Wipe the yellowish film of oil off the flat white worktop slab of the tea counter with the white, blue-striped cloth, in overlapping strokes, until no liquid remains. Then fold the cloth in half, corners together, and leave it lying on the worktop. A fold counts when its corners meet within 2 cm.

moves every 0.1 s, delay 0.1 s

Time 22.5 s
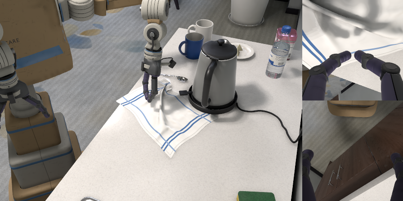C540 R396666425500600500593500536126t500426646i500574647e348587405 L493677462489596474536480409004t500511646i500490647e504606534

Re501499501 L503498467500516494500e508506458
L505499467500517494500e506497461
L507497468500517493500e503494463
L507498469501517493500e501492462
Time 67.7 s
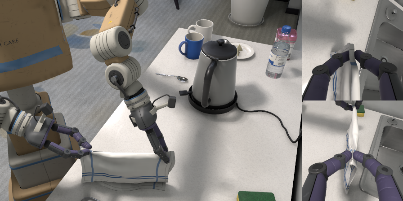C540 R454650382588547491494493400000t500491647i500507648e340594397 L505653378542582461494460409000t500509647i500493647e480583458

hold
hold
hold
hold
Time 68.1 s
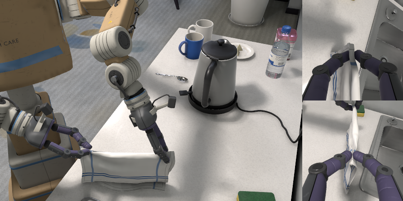C540 R454650382588547491494493400000t500491647i500507648e340594397 L505653378542582461494460409000t500509647i500493647e480583458

hold
hold
hold
hold
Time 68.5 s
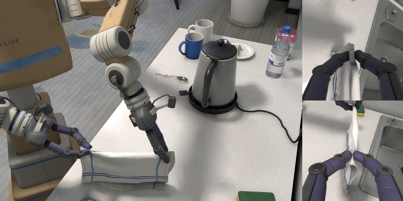C540 R454650382588547491494493400000t500491647i500507648e340594397 L505653378542582461494460409000t500509647i500493647e480583458

hold
hold
hold
hold
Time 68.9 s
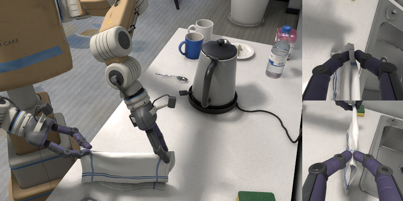C540 R454650382588547491494493400000t500491647i500507648e340594397 L505653378542582461494460409000t500509647i500493647e480583458

hold
hold
R498498500 L498497500
R497497499 L497497498
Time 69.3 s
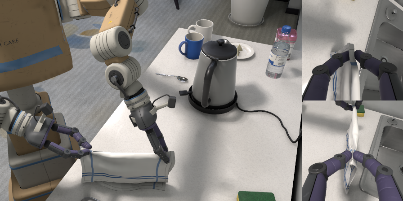C540 R454650382588547491494493400000t500491647i500507648e340594397 L505653378542582461494460409000t500509647i500493647e480583458

R497497498 L497496495
R497497498 L496496494
R497497498 L496497495
R497497498 L497497497
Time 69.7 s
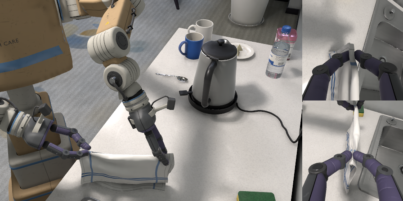C540 R453649381588547491494493400000t500491647i500507648e340594397 L504652376542582461494460409000t500509647i500493647e477584456

hold
hold
hold
hold
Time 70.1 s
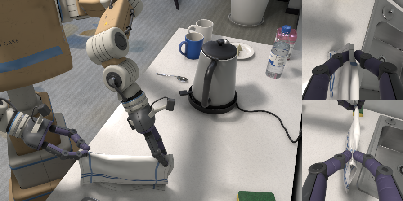C540 R453649380588547491494493400000t500491647i500507648e339594397 L504652375542582461494460409000t500509647i500493647e476584455

hold
R497498501
hold
hold
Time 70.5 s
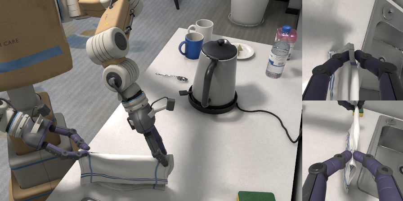C540 R453649380588547491494493400000t500491647i500507648e339594397 L504652375542582461494460409000t500509647i500493647e476584455

hold
R498498500 L498499498
R497498499 L497499495
R497498498 L497499494
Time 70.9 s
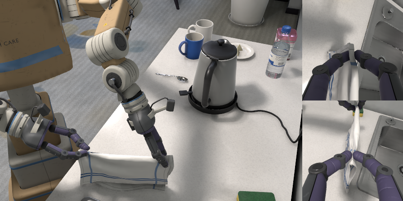C540 R452649380588547491494493400000t500491647i500507648e339594396 L504652374542582461494460409000t500509647i500493647e476584455

R498499498 L497499494
R498499499 L498500495
R498499500 L498500496
R498499500 L499502498
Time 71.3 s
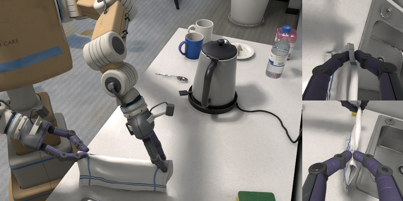C540 R452649379588547491494493400000t500491647i500507648e339594396 L503652371542582461494460409000t500509647i500493647e472586452

R498500501 L498503500
R499501502 L498504502
R499502503 L498503504
R498502506 L499501508
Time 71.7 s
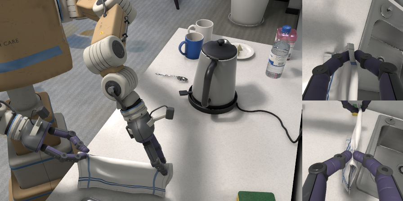C540 R452650379588547491494493400000t500491647i500507648e339594396 L503654370542582461494460409000t500509647i500493647e472587451

R498503509 L500499513
R499503511 L500498517
R499504513 L500498519
R499504515 L500499519
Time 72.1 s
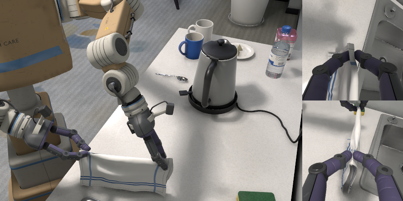C540 R453652382588547491494493400000t500491647i500507648e339595396 L504655375542582461494460409000t500509647i500493647e477586455

R499504516 L500500519
R500505516 L500502520
R500506517 L500504521
R500508517 L500507520
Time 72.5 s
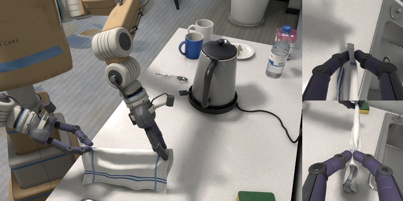C540 R453654388588547491494493400000t500491647i500507648e340595397 L504656383542582461494460409000t500509647i500493647e483584461

R499508516 L499509518
R498505510 L499506511
hold
hold
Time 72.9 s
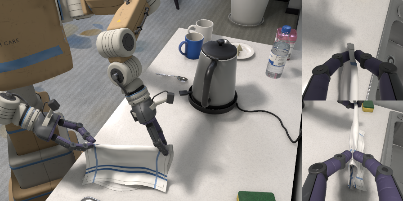C540 R453658394588547491494493400000t500491647i500507648e342597397 L505659389542582461494459409000t500509647i500493647e488585466

L498498501
hold
R499498501
hold
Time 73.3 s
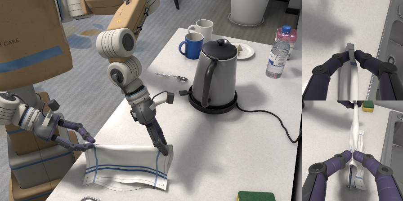C540 R453658394588547491494493400000t500491647i500507648e342597397 L505659389542582461494460409000t500509647i500493647e488585466

hold
hold
hold
hold
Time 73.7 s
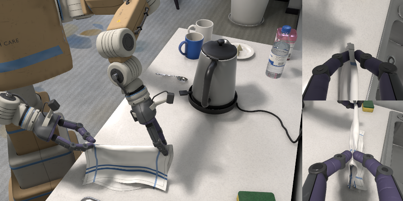C540 R453658394588547491494493400000t500491647i500507648e342597397 L505659389542582461494460409000t500509647i500493647e488585466

hold
hold
hold
hold
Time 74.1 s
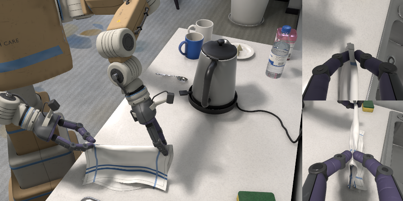C540 R453658394588547491494493400000t500491647i500507648e342597397 L505659389542582461494460409000t500509647i500493647e488585466

hold
hold
hold
hold
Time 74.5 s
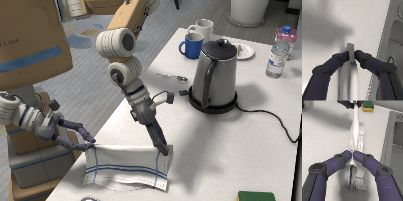C540 R453658394588547491494493400000t500491647i500507648e342597397 L505659389542582461494460409000t500509647i500493647e488585466

hold
hold
hold
hold
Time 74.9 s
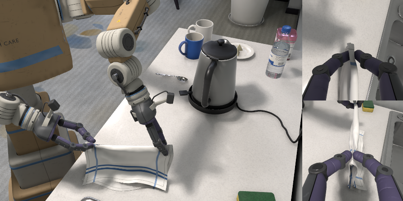C540 R453658394588547491494493400000t500491647i500507648e342597397 L505659389542582461494460409000t500509647i500493647e488585466

hold
hold
R499499507499499499500 L499502502499500501500
R500499514498499499500 L500506504498500503500
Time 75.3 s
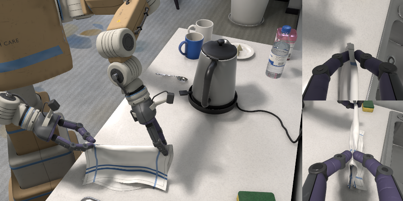C540 R453658394588547491494493400000t500491647i500507648e342597397 L505659389542582461494460409000t500509647i500493647e488585466

R501500518498499500500 L500507506498500503500
R502502519498498500500 L500507508497500503500
R501506518498498499500 L500509510497500503500
R501511518498498499500 L500511512498500503500
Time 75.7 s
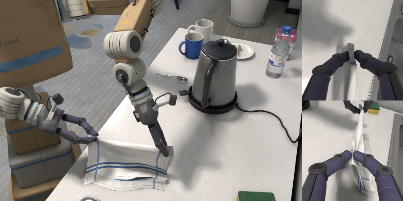C540 R454659402588546492496490401000t500491647i500507648e344597399 L505663392538582458496456410000t500509647i500493647e492587470

R501516517499498499500 L501513515498500503500
R501520516498498499500 L501515516498500504500
R502522517 L501516517498500504500
R502522518498498499500 L502516517498500503500
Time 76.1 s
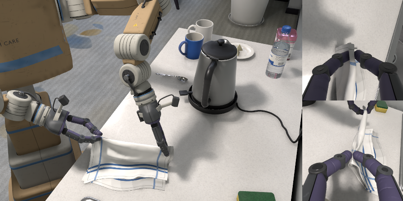C540 R456667409589545493499487401000t500491647i500507648e347602400 L506670398533583456499453412000t500509647i500493647e497591476

R501522517 L502516516498500503500
R501521515498498499500 L501515515497500503500
R501519515 L501514514497500503500
R501517513498498500500 L501512512498500503500
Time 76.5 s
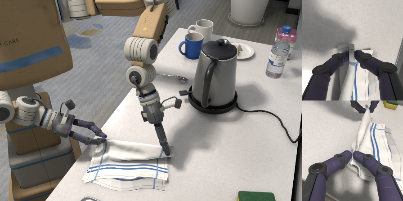C540 R457676415590544495501485401000t500491647i500507648e351610403 L507677404530583453501450413000t500509647i500493647e502596484

R500512510498498500500 L501509509498500503500
R499508507499498499500 L500505506498500502500
R499503504499499499500 L500501504498500501500
hold
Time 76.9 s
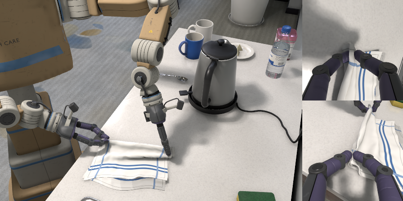C540 R458683420590543496504483402000t500491647i500507648e353616405 L508682408527582450503447415000t500509647i500493647e505600490

hold
hold
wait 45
L498494501
L498489502
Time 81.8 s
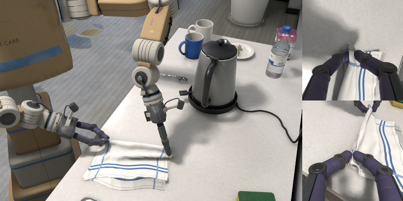C540 R458683420590543496504482402000t500491647i500507648e354616405 L508682408527582450504447415000t500509647i500493647e505600491

L499488506e500492504
L500489510e501494506
L501493513
L501498515
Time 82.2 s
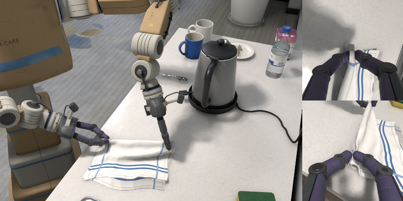C540 R458683420590543496504482402000t500491647i500507648e354616405 L508678411527582450504447415000t500509647i500493647e505598493

L500502516
L500504514
L500505508
L499506503
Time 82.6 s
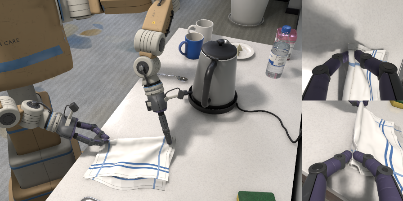C540 R458683420590543496504482402000t500491647i500507648e353616405 L509680417527582449504447415000t500509647i500493647e507600500

L498505498
L497504494
L497503492
L497502491
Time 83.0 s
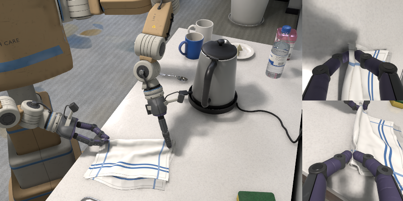C540 R458683420590543496504482402000t500491647i500507648e353616405 L509683415527582450504447415000t500509647i500493647e507601498

L497500492
L498499494
L498499497
hold
